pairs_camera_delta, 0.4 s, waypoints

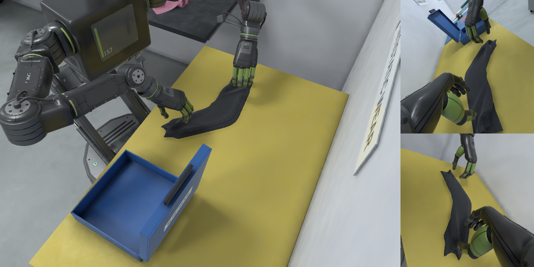R -81 -63 1096, 3 61 79, 99 -11 5, 42, tips 15 18 124, 21 75 125, 4 75 125, -13 75 122, -28 77 109. L 134 -197 1193, 0 63 78, 24 -75 61, 43, tips 15 -18 124, 21 -76 125, 4 -76 125, -12 -76 122, -28 -78 109. Base. Camera 906, 0 -60 -80

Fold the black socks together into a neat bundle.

R: position x=+1 y=-2 z=-1 rotation rx=+0.3 ry=-3.9 rz=-5.6 grip=+1 thumb thumb_x=+0 thumb_y=+0 thumb_z=+0 index index_x=+0 index_y=+0 index_z=+0 middle middle_x=+0 middle_y=+0 middle_z=+0 ring ring_x=+0 ring_y=+0 ring_z=+0 little little_x=+0 little_y=+0 little_z=+0 | L: position x=-2 y=+3 z=-4 rotation rx=-0.1 ry=+4.0 rz=+5.6 grip=+1 thumb thumb_x=+0 thumb_y=+0 thumb_z=+0 index index_x=+0 index_y=+0 index_z=+0 middle middle_x=+0 middle_y=+0 middle_z=+0 ring ring_x=+0 ring_y=+0 ring_z=+0 little little_x=+0 little_y=+0 little_z=+0 | base forward=+0 left=+0 turn_left=+0.0
